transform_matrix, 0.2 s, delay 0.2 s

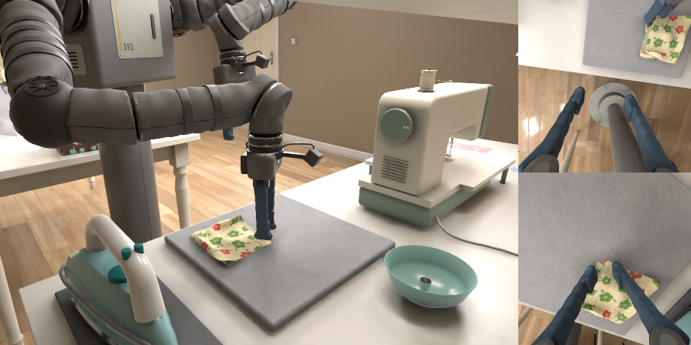R 533 -215 49, 0 -2 -100, 16 -99 2, 27. L 395 -12 191, 14 -8 -99, -48 -88 0, 70. Camera 754 -794 386, -35 87 -34, 93 37 -1
right matrix: 0.987 0.160 -0.001 0.533 0.160 -0.987 -0.018 -0.215 -0.004 0.017 -1.000 0.049; gripper: 0.027
left matrix: 0.863 -0.484 0.145 0.395 -0.477 -0.875 -0.080 -0.012 0.165 -0.001 -0.986 0.191; gripper: 0.070

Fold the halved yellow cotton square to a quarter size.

right matrix: 0.936 0.353 0.002 0.533 0.353 -0.936 -0.018 -0.214 -0.004 0.017 -1.000 0.040; gripper: 0.030
